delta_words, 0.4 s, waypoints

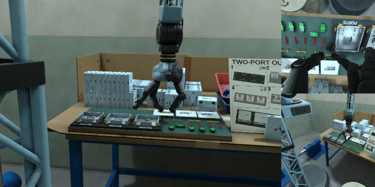R 103 258 949, 0 100 1, -99 0 13, 21, tips 0 -24 176, 30 116 164, 0 20 178, -30 118 163. Base. Camera 339, 0 21 98, 100 -1 0

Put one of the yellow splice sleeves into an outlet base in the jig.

R left 39 near 9 tipaway 11 tipright 1 close 15t500502500i500501499m500496499r500500499 B500500500
